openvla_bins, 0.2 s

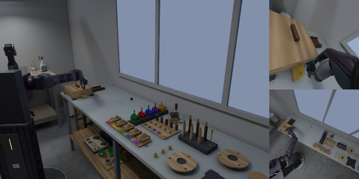R -542 -26 2065, 2 95 31, 32 -30 90, 12, tips 13 22 104, 13 56 105, 5 38 52, -8 35 47, -19 35 43. Base. Camera 732, -2 -95 -31

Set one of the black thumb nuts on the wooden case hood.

128 141 132 128 128 128 0 128 128 128 128 128 128 128 128 128 128 128 128 128 128 128 128 128 128
